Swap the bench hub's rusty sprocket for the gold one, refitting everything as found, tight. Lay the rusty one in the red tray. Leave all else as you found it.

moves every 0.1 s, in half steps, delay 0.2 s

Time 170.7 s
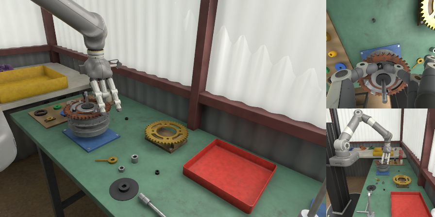C526 R439592449500600500557500418013t500480658i530617663m500517660r470617663e363473410

R500502500500560500500i500502498
Rr500501499
hold
R500500500500500500500i500504497
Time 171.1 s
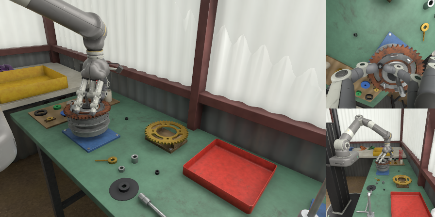C526 R439592449500600500482500402013t500481658i530624657m500517660r470624658e355483416

hold
Ri500503497
Rt500504500m500496500
R500500500500498500500t500505500m500495500
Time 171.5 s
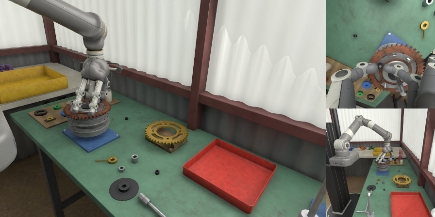C526 R439592449500600500481500402013t500481658i530624658m500517660r470624657e355483416

R498500499500496500500t500505500
R499500497500492500500t500499499m500499500
R501500498499480502500t500502497i500498502m500495497r500498502
R501502498499444502500i500494505r500495505e522474489
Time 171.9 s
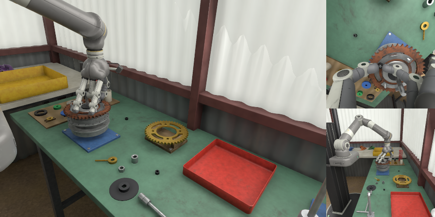C526 R439592449500600500483500402007t500483659i530625657m500514660r470624657e355483415

R503500499500410500500t500504498i500493506m500496498r500493506
R503500499500396500500i500493506m500495498
R503500499500392500500i500493505r500496503
R502500501500392500500t500505498i500494504m500494497r500495503
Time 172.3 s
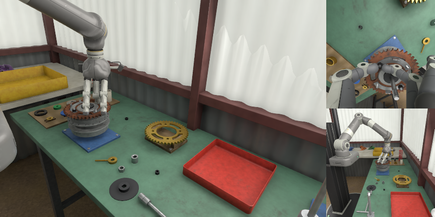C526 R439592448500600500523500403007t500483657i530620661m500513659r470620661e360477413

R502500501500392500500i500495503m500493497r500494504
R502500501500392500500t500506497i500494504m500492496r500493505
R502500501500392500500i500494504m500491496r500493505e546470473
R502500501500394500500t500507497i500493504m500491495r500493505
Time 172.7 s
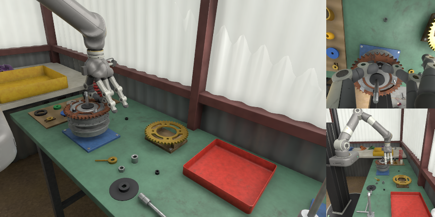C526 R439592449500600500583500444007t500483658i530613666m500513659r470615665e371466405

R502500501500402500500i500494503m500490495r500495503
R502500501502438501500t500508496i500495503m500489494r500496502
Rt500509496i500496503
Rt500509495i500495503m500488493r500496502
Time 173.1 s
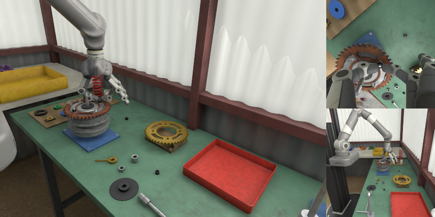C526 R439592449501600500595499531007t500483658i530605671m500513660r470606671e381460399

Ri500495502m500487493r500494503
Rt500507496i500497501m500490494r500496502
Rt500503499i500502499m500496498r500501500
Rt500499500i500504498m500501500r500504498
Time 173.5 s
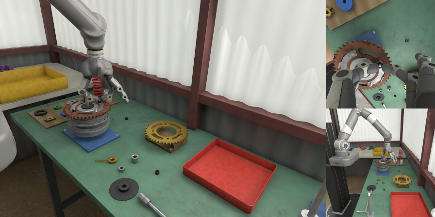C526 R439592449500600501592500540006t500483658i530599674m500513660r470601673e383459398

R501502498500510500500t500498500m500502500
R501502498500524500500t500497500m500503500
R500500500499558502500i500501500m500503500e473516519
R500500500499592502500t500498500
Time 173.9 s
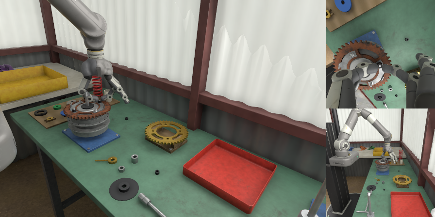C526 R440592449500600501594499535008t500482658i530601673m500513660r470603672e383459398

R498500499500606500500t500500499i500511494m500502500r500510493
R499500497500608500500t500501500i500516489r500516490
R501500498498608499500i500515490r500515490
R500500500498606499500i500512491r500511491e445544534
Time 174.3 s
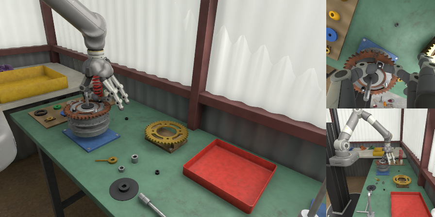C526 R439592449500600500595500467013t500480658i530608670m500516660r470608669e375464403

R498500499501608498500i500508494r500505495
R498500499501608498500i500504496
R498502499500606500500r500503497
R500502500500598500500i500502498r500503498
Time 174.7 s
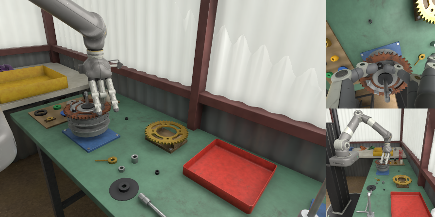C526 R439592448500600500539500408013t500481658i530623659m500517660r470618663e363473410

R500500500500560500500
R501500498500520500500r500505496
R501500498r500505495
Rr500504496
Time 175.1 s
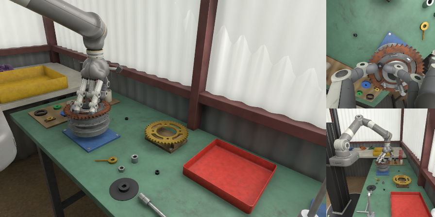C526 R439592449500600500481500402013t500481658i530625657m500517660r470620661e355483416

Rt500504500m500496500
R500500500t500505500m500495500
R500500500500498500500t500505500
R500500500500492500500t500499499m500495500
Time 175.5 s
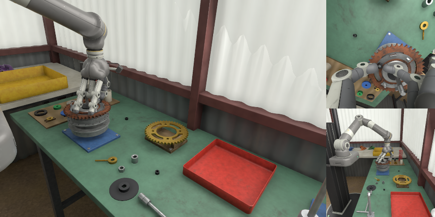C526 R439592448500600500481500402010t500482658i530625657m500515660r470620661e355483416

R499502497500478500500t500501498i500499501m500497498
R501502498500444500500t500503498i500495504m500495497r500502498
R502502501500410500500i500493506r500500499e537456478
R502500501499394502500i500493506m500495498r500499500
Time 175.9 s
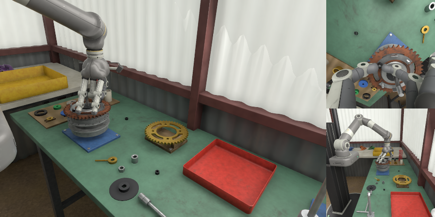C526 R439592448500600500496500400007t500482658i530624657m500512660r470620661e356482415

R502500501500392500500t500505498i500493505m500494497r500499500
R502500501500392500500i500493505m500493497r500501499
R502500501500392500500t500506497i500493505m500492496r500502499
R502500501500392500500i500494504r500502498
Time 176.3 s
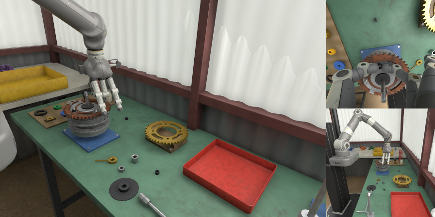C526 R439592449500600500569500428007t500483658i530615664m500513660r470613666e365471409

R502500501500392500500i500494504m500491495r500501499e546472473
R502500501500394500500t500507497i500494503m500490495r500499501
R502500501500402500500t500507496i500495503m500489494r500494504
R502500501499440502500t500508496i500495503r500495504
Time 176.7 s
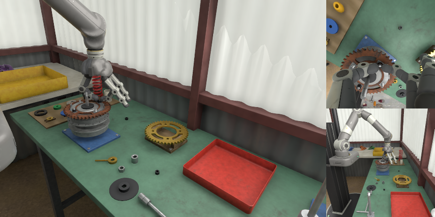C526 R439592449501600500600499503006t500483658i530608669m500513660r470614666e377462402

R502500501500480500500i500495503m500488493
R500500500500498500500t500509495i500495503m500487493r500497502
Ri500495502m500487492r500499500
Rt500510495i500495502m500486492
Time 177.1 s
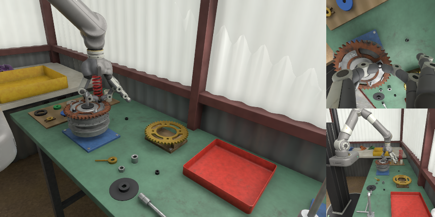C526 R439592449501600500591500540006t500483658i530602673m500513660r470610669e383459399

Rt500507496i500498501m500489494r500499500
Rt500502499i500502500m500496498r500500501
R502502501500502500500t500499500i500503499m500501500
R502502501500508500500t500497500m500502500
R501502498500522500500t500497500m500504500
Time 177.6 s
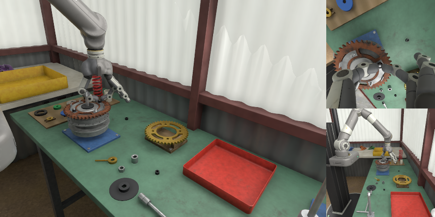C526 R439592449500600500592500540006t500483658i530598675m500513660r470608670e383460399

R501500498500556500500m500503500e473512513
R499500497500590500500t500498500
R498500499500606500500t500500499i500511493m500501500r500507495
R500500500501608498500t500501500i500516490m500501500r500510493e449530529
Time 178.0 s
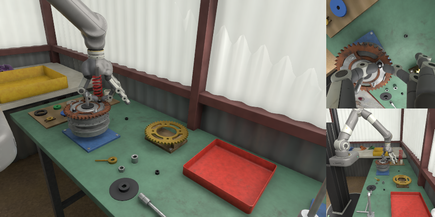C526 R440592449500600500598500518012t500480658i530600674m500516660r470608670e380461400

R500500500501608498500t500501500i500518488r500513490
R498500499500608500500i500513491r500508494
R499500497500608500500i500509493r500505495e448548533
R501500498500608500500i500505495r500504496
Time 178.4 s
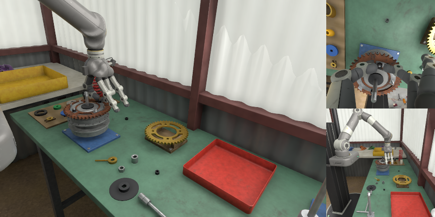C526 R439592449500600500580500440013t500480658i530615665m500517660r470617664e369468406

R498502499500608500500i500503497r500504496
R500502500500600500500
R498500499500560500500
R500500500500518500500
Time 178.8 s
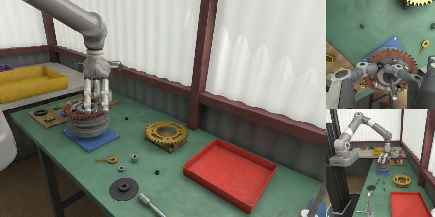C526 R439592448500600500519500402013t500481658i530623659m500517660r470622659e358479414

hold
hold
R498500499t500504500m500496500
R498500499500498500500t500505500m500495500
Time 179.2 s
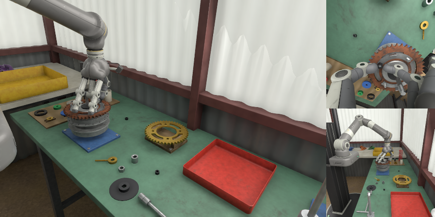C526 R439592448500600500481500402013t500481658i530625657m500517660r470624657e355483416

R500500500500492500500t500505500m500495500
R501500498500478500500t500499500m500495500
R501500498500444500500t500501498i500499501m500496498r500499501
R501502498500410500500t500503498i500495504m500495497r500496504
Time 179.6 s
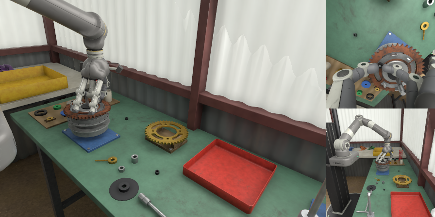C526 R439592449500600500483500401007t500483658i530625657m500514660r470624657e355483416

R502502501500394500500t500505498i500494505r500495504
R502500501500392500500i500493506m500495497r500493506
R502500501500392500500t500505498i500494505m500494497r500493506e549458470
R502500501500392500500i500493505m500492496r500493506
